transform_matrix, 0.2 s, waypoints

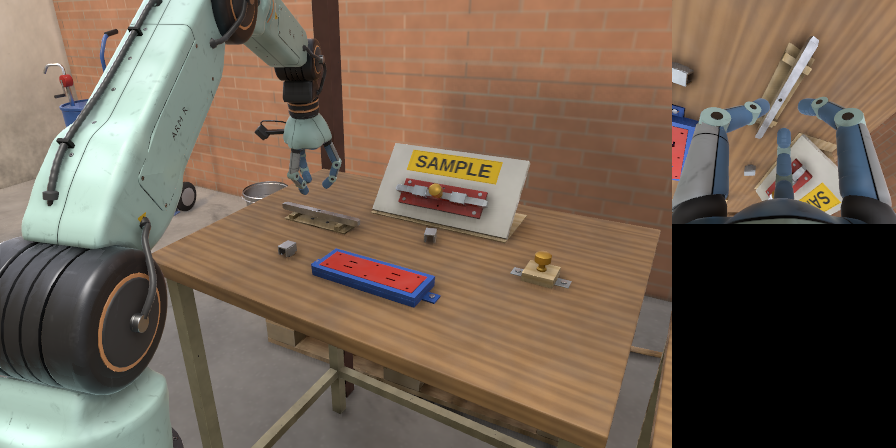R 609 150 94, 14 4 -99, 98 -13 13, 38, tips 0 -27 147, 23 14 147, -23 14 147. Base. Camera -238 -373 456, 79 44 -42, 47 -88 -5
matrix: 0.123 0.983 0.140 0.609 0.991 -0.129 0.036 0.150 0.054 0.134 -0.990 0.094; gripper: 0.038; thumb: 0.000 -0.027 0.147; index: 0.023 0.014 0.147; middle: -0.023 0.014 0.147
base: 0.000 0.000 0.000

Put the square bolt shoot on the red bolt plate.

matrix: 0.116 0.988 0.100 0.614 0.992 -0.120 0.029 0.147 0.041 0.096 -0.995 0.080; index: 0.023 0.013 0.147; middle: -0.023 0.013 0.147
